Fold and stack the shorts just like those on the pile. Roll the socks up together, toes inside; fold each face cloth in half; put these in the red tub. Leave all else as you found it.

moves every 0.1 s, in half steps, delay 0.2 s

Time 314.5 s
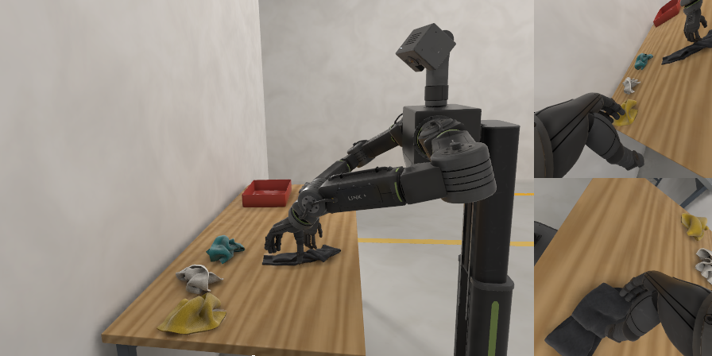C512 R542641616523591533447540426051t513508604i518571605m503571605r489572602l477574592e600563660 L505593481494600506567509426066t512500604i518422605m504421605r489421602l477420590e583533422

R529500528467498523500i500501500
R533502532467498523500t500498500i500502500m500502500l500501500
R534504537467498523500i500501500
R532504538467498523500t500498500i500502500r500501500l500501499
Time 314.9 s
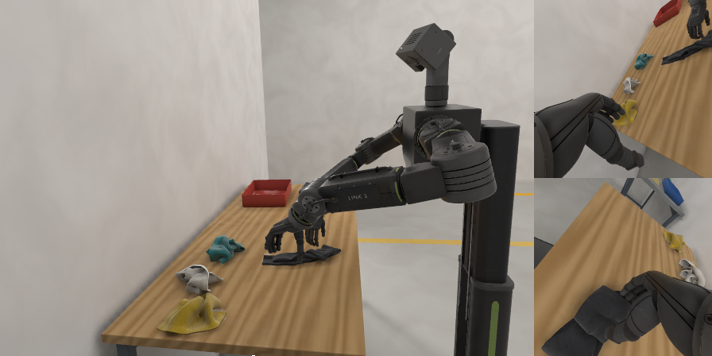C512 R545641618512598516444520419054t513506604i517573605m503573605r489573602l477575592e611561665 L505593481494600506567508426066t512500604i518422605m504421605r489421602l477420590e583533422

R532506538468498524500i500501500
R530508538468498524500
R530514538469500523500
R528520537471500521500
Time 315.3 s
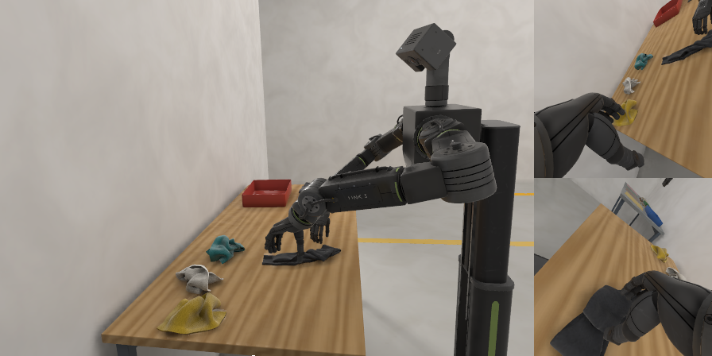C512 R550642623500600498445498417057t513504604i518574605m503574605r489574602l477574592e621560668 L505593481494600506567508426066t512500604i518422605m504421605r489421602l477420590e583533422

R527526532474500519500
R524534529477500519500
R520540522478500517500
R518544519480502516500
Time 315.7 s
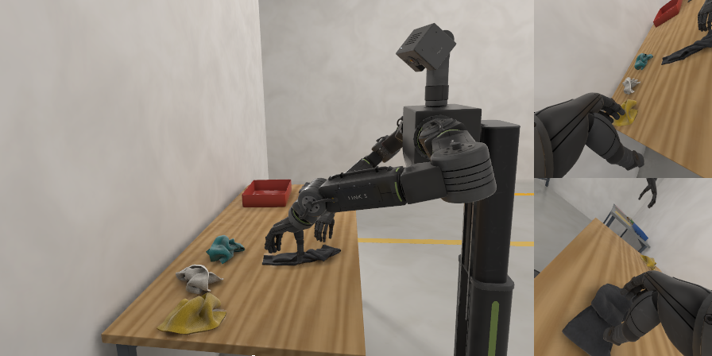C512 R553645628489598482446479418057t513504604i518574605m503574605r489574602l477573592e628564667 L505593481494600506567508426066t512500604i518422605m504421605r489421602l477420590e583533422

R511542512485502511500
R508538506490500507500
R504530502
R503524500
